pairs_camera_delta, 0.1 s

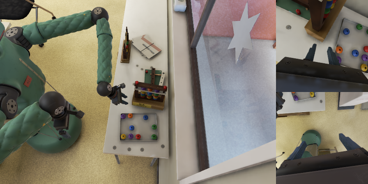R -314 144 871, -3 49 87, 10 87 -49, 110. L -83 54 1280, 55 34 76, 13 87 -48, 38. Base. Camera 1221, 3 -49 -87

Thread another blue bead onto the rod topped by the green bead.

R: position x=+0 y=+0 z=+0 rotation rx=+0.0 ry=+0.0 rz=+0.0 | L: position x=+15 y=+55 z=-27 rotation rx=-0.4 ry=-0.7 rz=-1.4 | base forward=+0 left=+0 turn_left=+0.0
